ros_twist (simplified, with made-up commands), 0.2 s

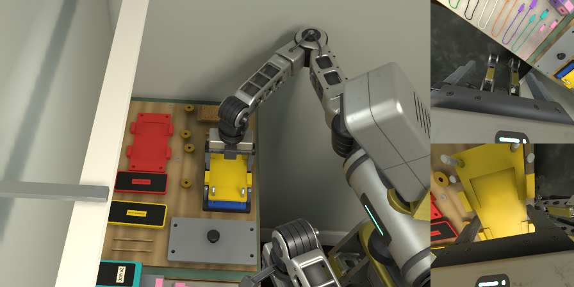R 276 -392 891, 0 0 -100, -94 34 0, 99. L 347 74 1076, 0 0 -100, 0 -100 0, 110. Base. Camera 655 486 2103, -23 -60 -76, -95 31 4

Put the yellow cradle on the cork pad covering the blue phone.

right_twist: {linear: {x: 0.000, y: 0.000, z: -0.026}, angular: {x: 0.00, y: 0.00, z: 0.00}}
right_gripper: {position: 0.089}
left_twist: {linear: {x: 0.000, y: 0.000, z: 0.000}, angular: {x: 0.00, y: 0.00, z: 0.00}}
left_gripper: {position: 0.110}
cmd_vel: {linear: {x: 0.000, y: 0.000}, angular: {z: 0.00}}
